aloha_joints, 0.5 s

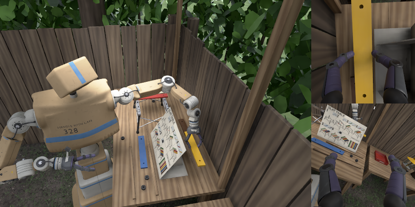R joints 20 38 -38 140 -41 -17 125, 274 3 292, 23 95 -22, 91 -13 39, 126, tips 0 -74 146, 0 74 147. L joints 46 96 -65 80 -48 20 155, 320 640 152, 40 -13 -91, -28 -96 1, 42, tips 0 29 146, 0 -30 146. Torso joints 507. Base. Camera 980 22 1151, -72 35 -60, 44 90 1
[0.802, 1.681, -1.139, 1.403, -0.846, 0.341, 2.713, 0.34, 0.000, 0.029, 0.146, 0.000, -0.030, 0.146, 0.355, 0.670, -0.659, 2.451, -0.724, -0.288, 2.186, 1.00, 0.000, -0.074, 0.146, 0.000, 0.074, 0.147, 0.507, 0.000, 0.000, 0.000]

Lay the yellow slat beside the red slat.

[0.876, 1.986, -1.275, 1.458, -0.864, 0.616, 2.559, 0.22, 0.000, 0.015, 0.142, 0.000, -0.009, 0.140, 0.358, 0.671, -0.658, 2.451, -0.725, -0.288, 2.189, 1.00, 0.000, -0.074, 0.146, 0.000, 0.074, 0.147, 0.507, 0.000, 0.000, -0.001]
